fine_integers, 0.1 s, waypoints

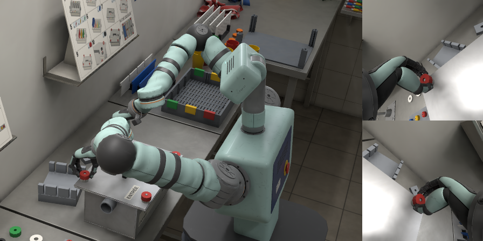R 480 -53 163, 0 1 -100, 99 -13 0, 22, tips 12 21 104, 20 56 105, 5 56 105. L 480 175 162, 0 0 -100, -99 -11 0, 21, tips 14 -20 104, 20 -54 105, 5 -55 105. Base. Camera -193 1438 1256, 26 -81 -53, -93 -36 11
47967,-5270,16277,-23526,-20696,-57,2222,1152,2117,10411,1997,5582,10502,491,5616,10475,47979,17534,16233,-23406,20931,75,2118,1403,-2031,10427,1967,-5366,10519,476,-5453,10524,0,0,0

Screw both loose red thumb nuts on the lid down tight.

47952,-5178,16298,-25934,-17675,80,833,1470,3277,10119,1906,5001,10320,458,5047,10276,47832,17736,16210,-20634,23719,-9,666,1406,-3487,10039,1813,-4524,10254,458,-4513,10148,-1,-68,-2
